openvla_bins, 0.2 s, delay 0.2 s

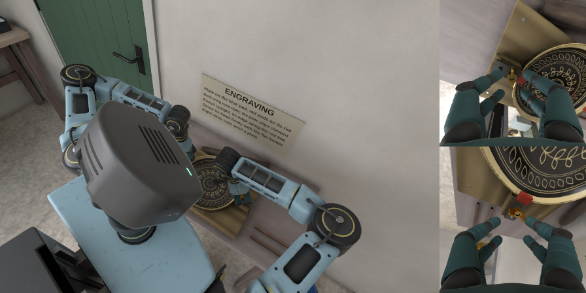R 95 172 802, 34 58 74, 4 -79 61, 37, tips 18 -27 131, 19 27 131, -19 26 131, -19 -26 131. L -149 47 881, -7 61 79, 100 9 3, 31, tips 19 24 131, 19 -23 131, -19 -22 131, -19 22 131. Base. Camera 855, 13 -60 -79

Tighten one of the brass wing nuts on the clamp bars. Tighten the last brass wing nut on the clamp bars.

128 128 128 128 128 128 84 128 128 128 128 128 128 128 128 128 128 128 128 130 124 130 143 73 93 82 128 128 128 128 128 128 128 128 128 128 128 128 128 128 128
